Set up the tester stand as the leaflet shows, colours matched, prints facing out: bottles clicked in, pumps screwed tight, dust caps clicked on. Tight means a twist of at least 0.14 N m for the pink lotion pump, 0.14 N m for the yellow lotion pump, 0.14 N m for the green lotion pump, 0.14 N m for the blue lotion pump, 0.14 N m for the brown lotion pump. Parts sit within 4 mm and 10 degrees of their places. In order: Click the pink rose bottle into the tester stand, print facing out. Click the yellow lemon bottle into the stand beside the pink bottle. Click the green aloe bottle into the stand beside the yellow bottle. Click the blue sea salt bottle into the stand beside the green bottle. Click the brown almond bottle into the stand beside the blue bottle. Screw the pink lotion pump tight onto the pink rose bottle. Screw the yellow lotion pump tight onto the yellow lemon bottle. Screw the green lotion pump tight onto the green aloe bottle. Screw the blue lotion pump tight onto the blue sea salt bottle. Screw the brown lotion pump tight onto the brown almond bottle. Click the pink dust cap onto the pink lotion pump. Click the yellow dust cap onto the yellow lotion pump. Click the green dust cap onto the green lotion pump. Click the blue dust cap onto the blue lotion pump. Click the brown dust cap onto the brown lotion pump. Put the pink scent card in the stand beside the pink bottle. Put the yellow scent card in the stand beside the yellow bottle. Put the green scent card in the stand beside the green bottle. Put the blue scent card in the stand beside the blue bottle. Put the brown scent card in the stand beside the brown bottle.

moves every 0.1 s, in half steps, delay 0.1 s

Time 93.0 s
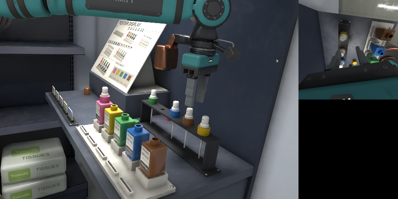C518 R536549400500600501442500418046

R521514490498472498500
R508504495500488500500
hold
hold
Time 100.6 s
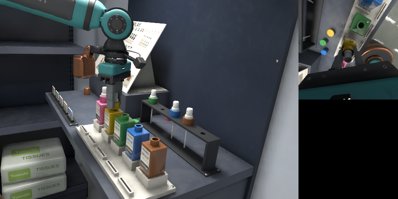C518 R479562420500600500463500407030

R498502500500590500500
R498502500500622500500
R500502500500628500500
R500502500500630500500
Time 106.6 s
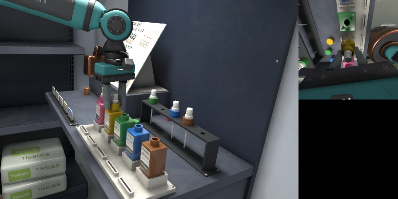C518 R479562420500600500434500425039

R498498498500396500500
R498496498500434500493
R498496500500470500500
R498498500500490500493
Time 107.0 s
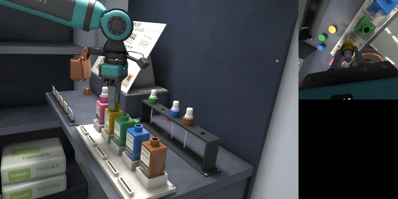C518 R479562420500600500486500401032

R498498500500498500493
hold
R498498500500500500493
R498498500500500500504
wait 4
R498500498500546500500
R498502500500592500500
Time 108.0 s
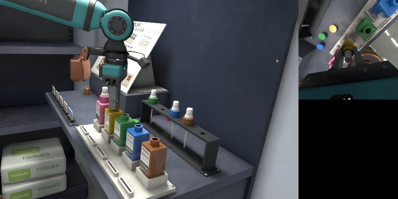C518 R479562420500600500489500401030

R498502500500624500500
R498502500500630500500
R498502500500632500500
R498502500500632500500
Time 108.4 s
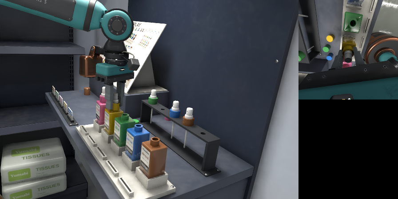C518 R479562420500600500431500427030

R498502500500634500500
R498502500500634500500
R498502500500632500500
R498502500500632500500
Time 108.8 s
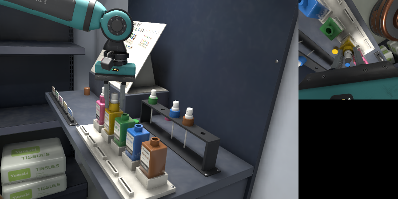C518 R479562420500600500400500502030

R498502500500632500500
R498502500500632500500
R498502500500632500500
R498502500500634500500
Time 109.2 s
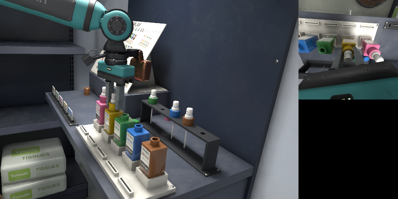C518 R479562420500600500433500574030

R498502500500634500500
R498502500500634500500
R498502500500632500500
R498502500500632500500
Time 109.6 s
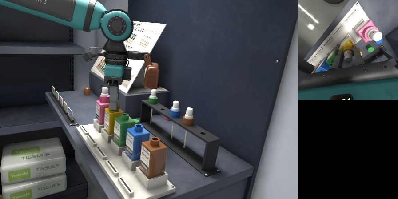C518 R479562420500600500520500598030

R498502500500632500500
R498502500500632500500
R498502498500632500500
R498502498500634500500
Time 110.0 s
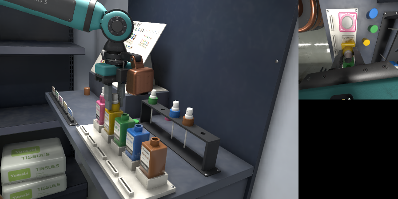C518 R479563420500600500579500561030

R498502498500634500500
R498504500500632500500
R500504500500632500500
R500504500500632500500
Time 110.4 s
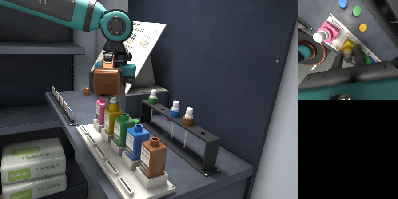C518 R479563420500600500598500483030

R498504500500634500500
R498504500500626500500
R498502498500596500500
R498502498500560500510
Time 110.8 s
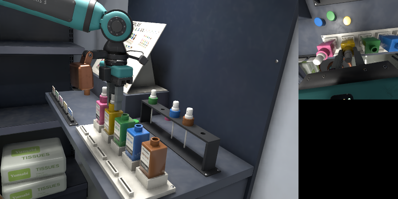C518 R479563420500600500548500412030

R498502498500528500508
R498502500
hold
R498496500500492500500
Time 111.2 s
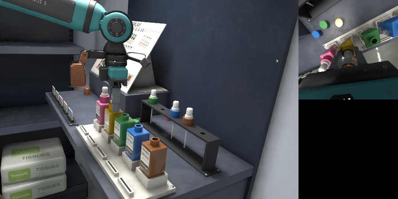C518 R479563420500600500530500405038

R498496500500454500500
R498494500500412500500
R500494500500382500500
R500494500500370500500
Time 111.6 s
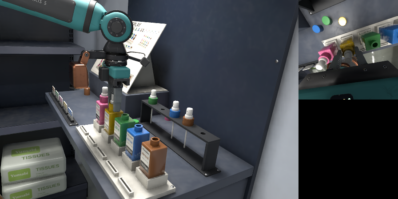C518 R479563420500600500560500420038

R498496500500368500500
R498498500500368500500
R496498500500370498500
R498498500500370498500
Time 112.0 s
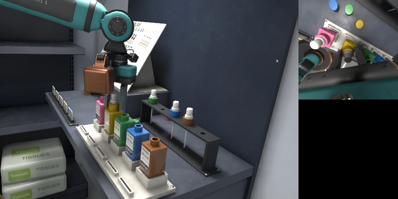C518 R479563420500600500598501480038

R498498500500370498500
R498498500500368500500
R498498498500368500500
R498496498500368500500
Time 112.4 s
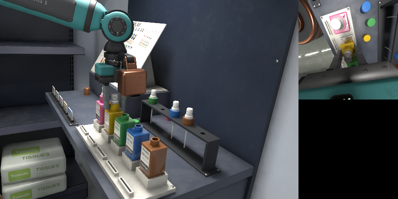C518 R479563420500600500575500566038

R498496500500370498500
R498498500500370498500
R498498500502370500500
R498498500502370500500
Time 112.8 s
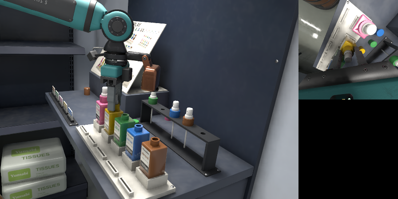C518 R479563420500600500513500599038

R498498500500368500500
R498498500500368500500
R498498500500368500500
R500498498500370500500
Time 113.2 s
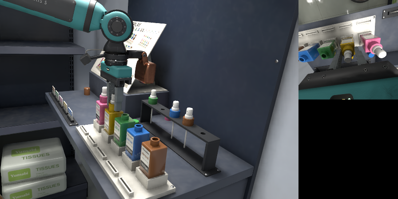C518 R479563420500600500436500577038

R498498498500376500500
R498496500500408500500
R498498500500446500493
hold
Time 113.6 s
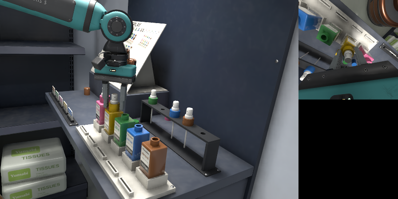C518 R479563420500600500400500509038

R498498500500494500493
hold
R498498500500506500493
R498500500502538500504
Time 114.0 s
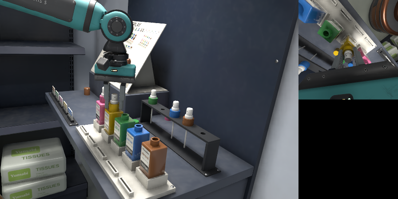C518 R479563420500600500400500504030

R498502500502574500500
R498502500500600500500
R498502500500608500500
R498502500502610500500
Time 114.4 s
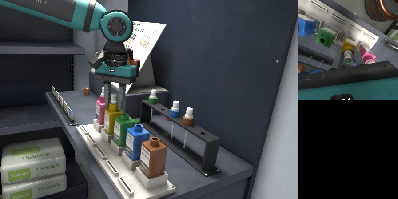C518 R479563420500600500408500539030

R498502500502610500500
R498502500500606500500
R498502500500600500500
R498502500500590500500
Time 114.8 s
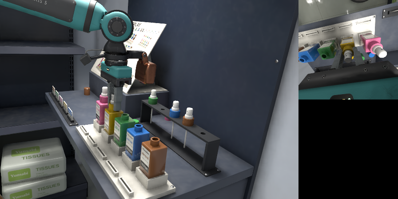C518 R479563420500600500452500588030

R498502500500580500500
R498502500500568500500
R498500500500558500504
R498500500500538500500
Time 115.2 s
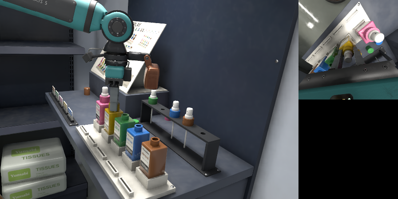C518 R479563420500600500500500600032

hold
hold
R498500500500504498500
hold
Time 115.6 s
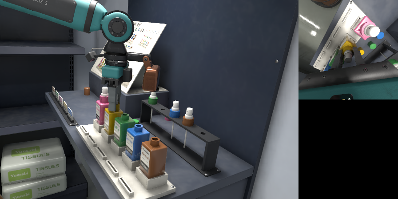C518 R479563420500600500516500599031

R498500500500502500504
hold
R498500500500502500500
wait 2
R498500500500502500515
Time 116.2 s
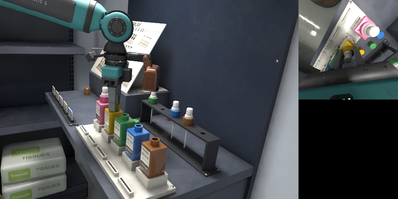C518 R479563420500600500516500599031

hold
hold
hold
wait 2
R498468500
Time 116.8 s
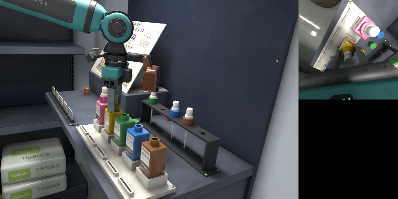C518 R479564420500600500517500599046

R498436500
R494394501
R494374504500496500500
R506390524500472500500
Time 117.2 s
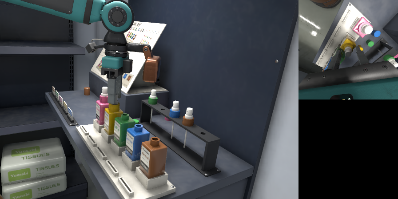C518 R479551420500600500517500599046

R522426544500444500500
R532468551500412502500
R534494549500388502500
R532508541500376500500
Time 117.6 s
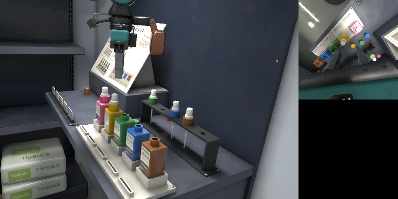C518 R482539426500600500488500599046

R529514540500372500500
R531514537502372500500
R535514537502372500500
R537516539502372500500
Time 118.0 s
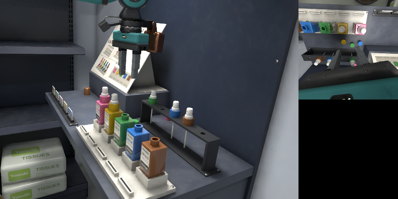C518 R488541433500600499421500562046

R538516541500372500500
R540516541500374500500
R542516543500374500500
R546518544500372500500
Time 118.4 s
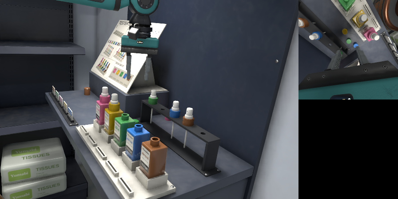C518 R495544440500600500401500486046

R548520546500372500500
R548522546500380500500
R544522544500392500500
R533522535500414500500
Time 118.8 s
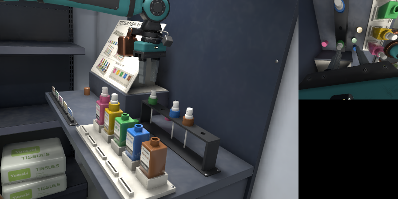C518 R504548448500600500440500420046

R522520522500440500500
R509512509500468500500
R502504504500486500500
hold
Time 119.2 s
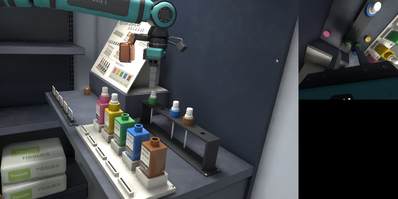C518 R509552453500600500480500402046

hold
hold
R498514498
R498534498
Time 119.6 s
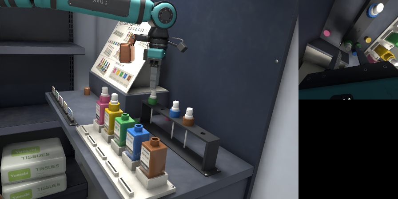C518 R509553454500600500480500402046

R498556498
R498564498
R498556498
R498542498
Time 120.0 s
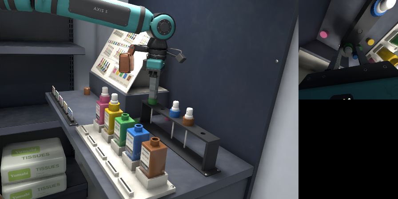C518 R509563453500600500480500402046

R498522498
hold
hold
R498498500502500500460
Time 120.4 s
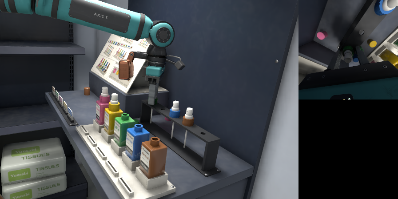C518 R509567453500600500480500402046

R498498500502500500460
R498498500500500500467
hold
hold
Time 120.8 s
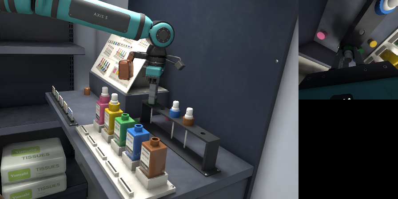C518 R509567453500600500480500402030

hold
R498474498
R500446498
R498408498
R498382498
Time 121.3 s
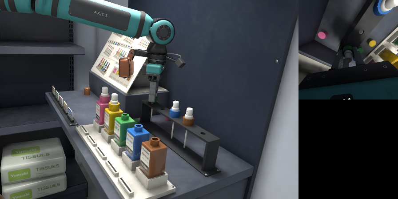C518 R509563453500600500480500402030

R498366496
R495362488
R485370467
R475382444
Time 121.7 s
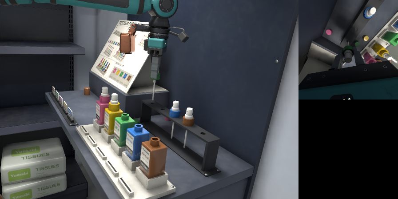C518 R508539452500600500480500402030

R463414413
R455450389
R449488376
R447508372
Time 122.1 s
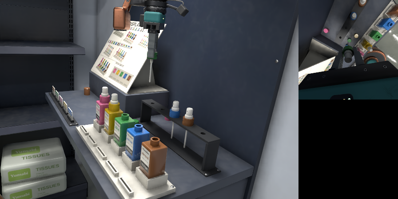C518 R502525437500600500480500402030

R447522374
R449530376
R455540389
R462546407
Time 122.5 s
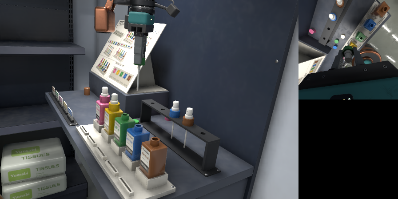C518 R494528417500600501481501402030

R473546438
R483540465
R493524487
R496510496
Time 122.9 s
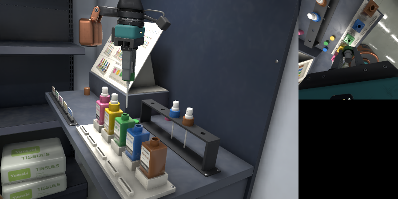C518 R489537404500600500480500402030

hold
hold
R498498500
R498500500
R498506500
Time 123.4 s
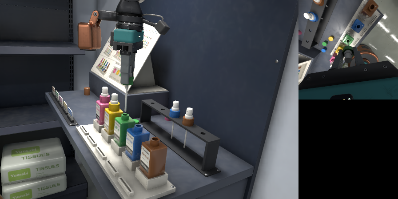C518 R488538403500600500480500402030

R498514500
R498530500
R498546500
R498558502
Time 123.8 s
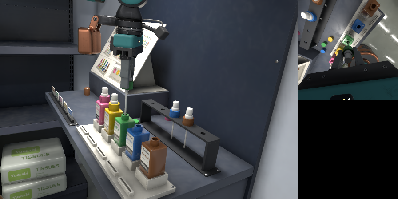C518 R488542403500600500480500402030

R498564502
R498562500
R498556500
R498544500
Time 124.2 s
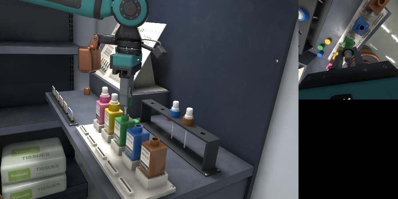C518 R489554403500600500480500402030

R498534500
R498524500
R498516500
R498510500
